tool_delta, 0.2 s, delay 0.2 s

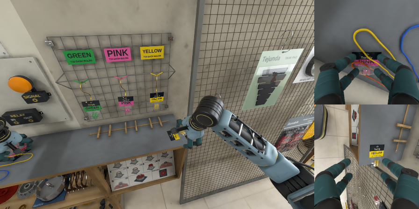R 124 428 341, -10 93 36, -30 -37 88, 66, tips 19 -41 131, 19 41 131, -19 41 131, -19 -41 131. L -627 495 308, -32 93 16, -46 0 -89, 44, tips 18 30 131, 19 -30 131, -19 -25 131, -19 25 131. Base. Head 0 37. Camera 517, 0 61 80, 100 0 0

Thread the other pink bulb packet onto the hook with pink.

R500500500500500500501t500501500i500500500m500500500r500500500 L531463490505500512485t500496499i500505499m500502499r500498499 B500500500
